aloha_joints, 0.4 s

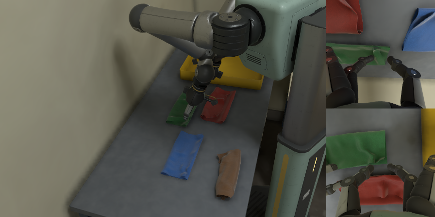R joints 87 12 -124 115 -51 -36 -110, 422 -2 62, 32 16 -93, 44 -90 -1, 31, tips 0 -25 145, 23 103 129, 0 24 147, -23 101 130. L joints 90 14 -138 133 -69 -42 144, 331 177 62, 29 14 -95, -43 90 0, 31, tips 0 25 145, 23 -103 129, 0 -23 146, -23 -103 129. Torso joints 822. Base. Camera -532 969 998, 63 -48 -61, -65 -76 -7
[1.577, 0.240, -2.404, 2.318, -1.200, -0.740, 2.521, 0.25, 0.000, 0.025, 0.145, 0.023, -0.103, 0.129, 0.000, -0.023, 0.146, -0.023, -0.103, 0.129, 1.519, 0.211, -2.160, 1.999, -0.898, -0.631, -1.926, 0.25, 0.000, -0.025, 0.145, 0.023, 0.103, 0.129, 0.000, 0.024, 0.147, -0.023, 0.101, 0.130, 0.822, 0.000, 0.000, 0.000]

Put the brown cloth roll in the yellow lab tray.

[1.604, 0.508, -2.243, 2.388, -1.166, -0.577, 2.254, 0.25, 0.000, 0.025, 0.145, 0.023, -0.103, 0.129, 0.000, -0.024, 0.146, -0.023, -0.102, 0.129, 1.584, 0.205, -2.073, 1.987, -1.050, -0.373, -1.872, 0.25, 0.000, -0.025, 0.145, 0.023, 0.102, 0.130, 0.000, 0.024, 0.147, -0.023, 0.103, 0.130, 0.822, 0.000, 0.000, 0.000]
